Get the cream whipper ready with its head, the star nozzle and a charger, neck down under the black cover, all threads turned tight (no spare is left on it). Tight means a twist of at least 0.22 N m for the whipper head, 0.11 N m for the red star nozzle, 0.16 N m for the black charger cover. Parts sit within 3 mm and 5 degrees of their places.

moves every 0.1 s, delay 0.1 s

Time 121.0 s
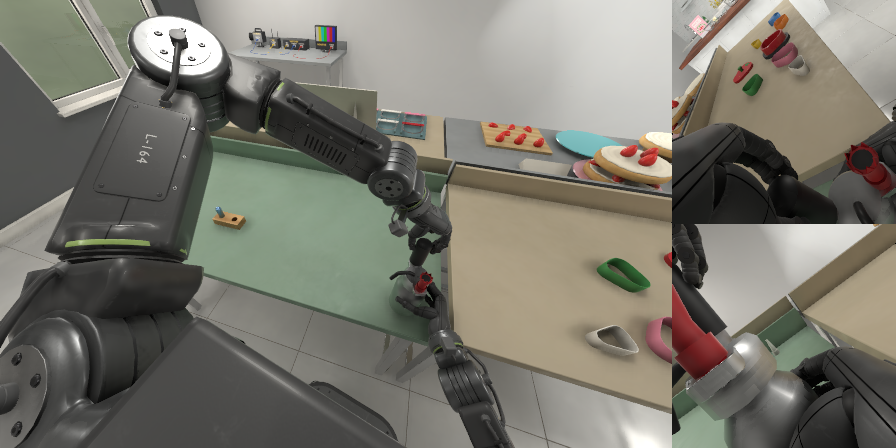C548 R546631309432520571572500569066t513500604i518578605m505579605r490579602l479576591e576625189 L546598316499600501402499519026t512481605i520442606m505442605r492466548l482466544e453536329 E527548

L499500500498559500500t499497499i500501500m500501500r500499502l500500502
L500500499498544499500t499499500m500501500r500500501l500500501
L500500499499516499500t500501500i500501500m500501500r500500499l500500499
L499500500500484500500i499500500m500500499r500500499e491491499
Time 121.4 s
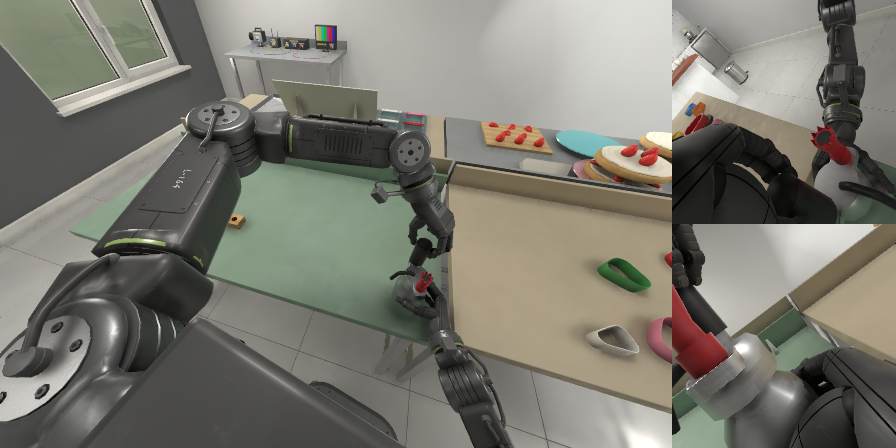C548 R546631309432520571572500569066t514500604i518578605m504579605r491579603l479576591e575625189 L546597317500600500431500572027t512480605i520440606m505441605r492465550l482466545e458549332 E527548

L498500500501456500500t500502500i500499500m500499500r500500499
L498500500501441500500t500502500i500498500m500498500
L499499499500437499500t500503500i500498500m500497500
L499499498499440499500t500505500i500496500m500495500r500500502l500500501e496462492
